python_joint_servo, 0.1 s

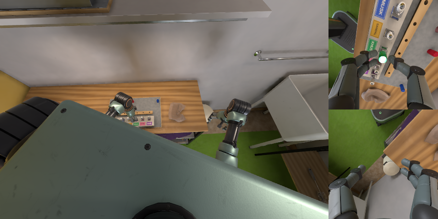R joints 7 -5 95 -5 -102 -72, 453 -206 163, 0 0 -100, 32 95 0, 80, tips 0 -49 146, 12 48 146, -12 48 146. L joints -19 23 107 22 -86 -132, 314 339 103, 0 0 -100, 75 66 0, 24, tips 0 21 145, 12 -20 146, -12 -21 146. Torso joints 923. Base. Head 22 64. Camera 108 23 865, 40 16 -90, 37 -93 0
right.servo_j([0.118, -0.094, 1.662, -0.092, -1.779, -1.256])
right.gripper.move(0.080)
right.move_thumb(0.000, -0.049, 0.146)
right.move_index(0.012, 0.048, 0.146)
right.move_middle(-0.012, 0.048, 0.146)
left.servo_j([-0.338, 0.403, 1.864, 0.378, -1.499, -2.309])
left.gripper.move(0.024)
left.move_thumb(0.000, 0.021, 0.145)
left.move_index(0.012, -0.020, 0.146)
left.move_middle(-0.012, -0.021, 0.146)
torso.move(0.923)
base.move(0.000, 0.000, 0.000)
head.move(0.382, 1.124)

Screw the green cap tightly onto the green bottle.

right.move_middle(-0.012, 0.049, 0.146)
left.servo_j([-0.338, 0.402, 1.864, 0.376, -1.501, -1.798])
left.gripper.move(0.026)
left.move_thumb(0.000, 0.022, 0.145)
left.move_index(0.012, -0.020, 0.147)
left.move_middle(-0.012, -0.022, 0.146)
base.move(0.000, 0.000, -0.001)
head.move(0.381, 1.124)
